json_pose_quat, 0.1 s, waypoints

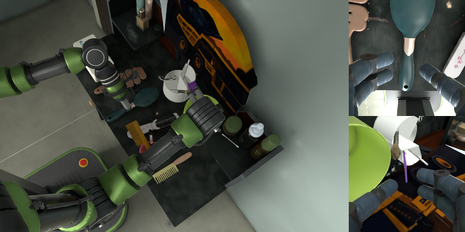R 598 -104 204, 36 69 -63, -19 71 67, 23, tips 0 -20 145, 12 20 146, -12 20 146. L 416 69 95, 16 -1 -99, -7 -100 -1, 32, tips 0 24 145, 12 -24 146, -12 -24 146. Base. Camera 251 -350 1030, 28 27 -92, 82 -57 8
{"right": {"position": [0.598, -0.104, 0.204], "rotation": [0.209, -0.020, 0.902, 0.378], "gripper": 0.023, "thumb": [0.000, -0.020, 0.145], "index": [0.012, 0.020, 0.146], "middle": [-0.012, 0.020, 0.146]}, "left": {"position": [0.416, 0.069, 0.095], "rotation": [0.000, 0.996, -0.038, 0.081], "gripper": 0.032, "thumb": [0.000, 0.024, 0.145], "index": [0.012, -0.024, 0.146], "middle": [-0.012, -0.024, 0.146]}, "base": [0.000, 0.000, 0.000]}

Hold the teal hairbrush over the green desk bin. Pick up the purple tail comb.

{"right": {"position": [0.599, -0.102, 0.202], "rotation": [0.208, -0.012, 0.896, 0.392], "gripper": 0.028, "thumb": [0.000, -0.024, 0.146], "index": [0.012, 0.022, 0.147], "middle": [-0.012, 0.022, 0.147]}, "left": {"position": [0.413, 0.064, 0.087], "rotation": [0.001, 0.997, -0.030, 0.072], "gripper": 0.037, "thumb": [0.000, 0.028, 0.146], "index": [0.012, -0.027, 0.147], "middle": [-0.012, -0.027, 0.147]}, "base": [0.001, -0.001, 0.001]}
